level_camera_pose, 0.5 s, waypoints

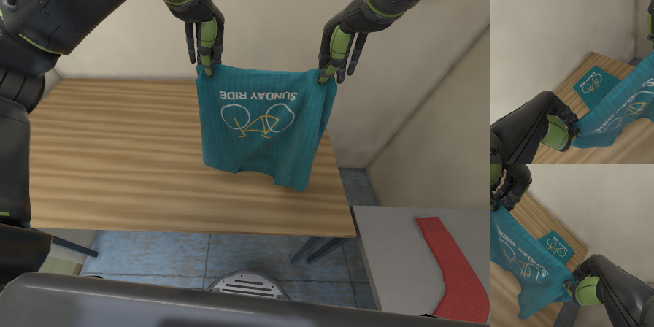R 157 222 354, 2 100 -10, -7 10 99, 0, tips 26 49 120, 18 63 127, 5 51 124, -12 50 122, -27 52 109. L -67 226 403, -4 99 -10, -23 -10 -97, 2, tips 13 -32 123, 21 -48 125, 3 -49 126, -13 -48 122, -28 -49 110. Base. Head 6 54. Camera 627, 0 82 58, 100 0 0
R539555339502600490493510599000t500500500i500500500m500500500r500500500l500500500 L483557351496599490477490403002t500500500i500500500m500500500r500500500l500500500 B500500500 E500500

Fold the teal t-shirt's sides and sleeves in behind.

R541558335507597475481526595000t495528481i501472488m500491494r500501500l500501500 L485559345493596474479473406000t508459479i496523487m502515492r500501499 B500499500
